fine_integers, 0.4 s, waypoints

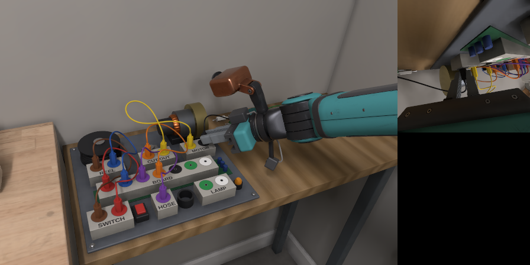R 615 261 46, 49 72 -49, -82 57 0, 13. Camera 52 408 461, 80 -18 -57, -18 -98 5
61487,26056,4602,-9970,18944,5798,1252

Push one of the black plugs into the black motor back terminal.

61530,25995,4749,-9990,18985,5752,2352
